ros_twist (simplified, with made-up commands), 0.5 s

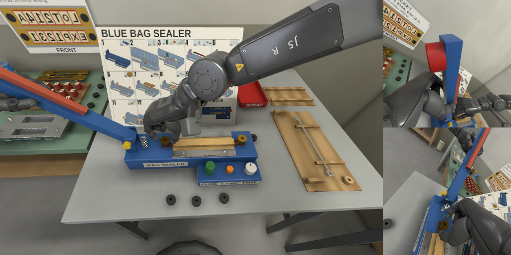R 426 45 92, 0 1 -100, 27 96 1, 18, tips 15 24 125, 15 70 125, 6 43 74, -10 40 66, -22 39 59. L 432 269 243, -3 -99 -17, -100 3 0, 16, tips 15 -25 124, 15 -66 126, 6 -45 62, -10 -43 55, -22 -41 51. Base. Head -4 40. Camera 166 -4 447, 64 -6 -77, -7 -100 1

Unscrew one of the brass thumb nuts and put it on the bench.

right_twist: {linear: {x: -0.002, y: 0.002, z: -0.002}, angular: {x: -0.02, y: 0.00, z: 0.66}}
right_gripper: {position: 0.009}
right_thumb: {thumb_x: -0.002, thumb_y: 0.004, thumb_z: 0.000}
right_index: {index_x: 0.000, index_y: -0.015, index_z: 0.000}
right_middle: {middle_x: 0.000, middle_y: 0.000, middle_z: 0.000}
right_ring: {ring_x: 0.000, ring_y: 0.000, ring_z: 0.000}
right_little: {little_x: 0.000, little_y: 0.000, little_z: 0.000}
left_twist: {linear: {x: -0.002, y: 0.000, z: 0.000}, angular: {x: 0.00, y: 0.00, z: 0.00}}
left_gripper: {position: 0.001}
left_thumb: {thumb_x: 0.000, thumb_y: 0.000, thumb_z: 0.000}
left_index: {index_x: 0.000, index_y: 0.000, index_z: 0.000}
left_middle: {middle_x: 0.000, middle_y: 0.000, middle_z: 0.000}
left_ring: {ring_x: 0.000, ring_y: 0.000, ring_z: 0.000}
left_little: {little_x: 0.000, little_y: 0.000, little_z: 0.000}
cmd_vel: {linear: {x: 0.000, y: 0.000}, angular: {z: 0.000}}
head: {pan: 0.00, tilt: 0.00}
